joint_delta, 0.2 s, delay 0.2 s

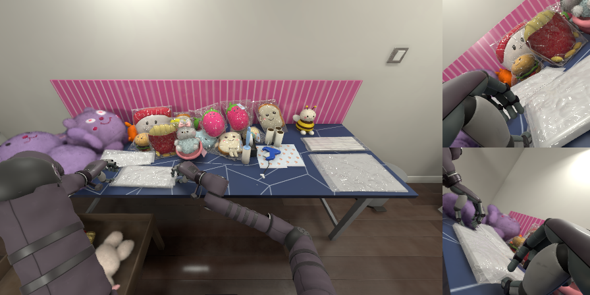R joints 34 113 79 105 -158 24 43, 631 230 774, 32 68 -66, 42 52 74, 3, tips 15 23 140, 15 48 141, 7 35 80, -9 32 70, -22 32 62. L joints 13 32 -40 86 97 46 -118, 641 530 775, 47 -3 -88, -88 6 -47, 29, tips 15 -20 140, 21 -64 141, 4 -65 140, -12 -65 136, -27 -68 121. Torso joints 343. Head 0 38. Camera 59 1 1400, 79 0 -62, 0 -100 0

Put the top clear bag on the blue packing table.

R507491493509505506499497t500510498i501492497m500500498r500500497l500500498 L501501501501502500497506t500506501i500500500
